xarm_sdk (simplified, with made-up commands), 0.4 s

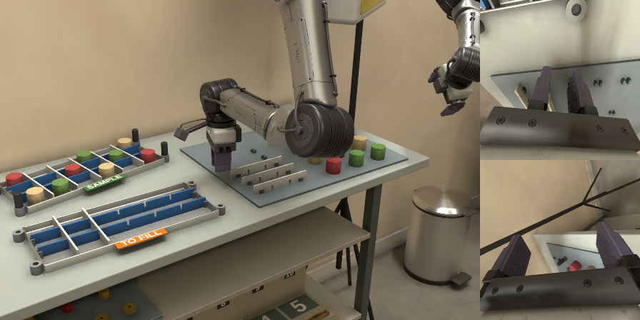R -250 -231 159, 37 -62 -69, -49 50 -71, 94. L 192 253 66, 0 0 -100, 64 -76 0, 26. Base. Camera -386 1356 644, 39 -82 -42, -90 -43 0
right.set_servo_cartesian([-250.1, -230.6, 159.4, -134.2, -6.9, -142.7])
right.set_gripper_position(850)
left.set_servo_cartesian([191.9, 252.6, 66.1, -179.9, 0.0, 40.1])
left.set_gripper_position(236)
base.move(0.0, 0.0, 0.0)

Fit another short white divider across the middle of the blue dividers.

right.set_servo_cartesian([-249.9, -230.6, 159.4, -134.2, -6.8, -142.7])
left.set_servo_cartesian([151.4, 161.3, 64.6, -180.3, 0.1, 57.0])
